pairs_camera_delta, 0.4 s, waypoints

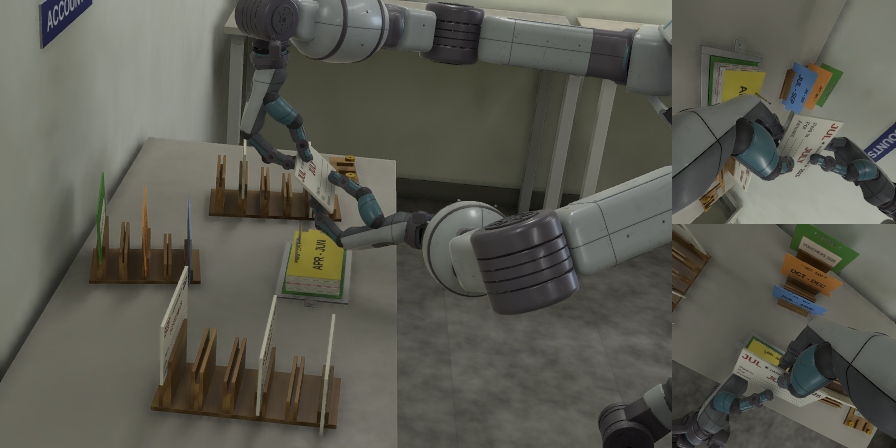R -64 -116 1854, 64 71 29, -77 56 30, 0, tips 19 49 152, 29 67 154, 6 68 154. L -14 -62 1875, -59 -73 34, 67 -68 -29, 21, tips 21 -37 153, 29 -79 155, 6 -79 155. Base. Camera 907, 8 -90 -42

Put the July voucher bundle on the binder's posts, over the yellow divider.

R: position x=+0 y=+0 z=+0 rotation rx=-0.1 ry=+0.0 rz=+0.0 thumb thumb_x=+4 thumb_y=+34 thumb_z=-16 index index_x=-1 index_y=-19 index_z=-9 middle middle_x=+1 middle_y=-16 middle_z=-8 | L: position x=+1 y=+0 z=+6 rotation rx=+1.8 ry=-1.4 rz=+1.3 grip=-14 thumb thumb_x=+0 thumb_y=-6 thumb_z=+0 index index_x=+0 index_y=+10 index_z=+0 middle middle_x=+0 middle_y=+9 middle_z=+0 | base forward=+0 left=+0 turn_left=+0.0
